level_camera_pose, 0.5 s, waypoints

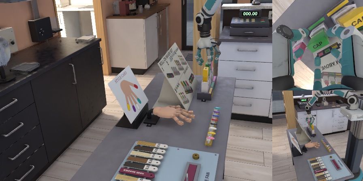R 385 541 1608, 12 99 -4, -93 12 34, 71, tips 0 -44 147, 43 -14 147, 25 35 147, -26 35 147, -43 -14 146. Base. Camera 725, -3 40 92, 100 6 0
R596635652512599496407512534071t500500500i500500500m500500500r500500500l500500500 B500500500

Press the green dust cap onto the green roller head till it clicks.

R600615646500597524407492535103t500484500i513495500m509513500r491513500l486496500
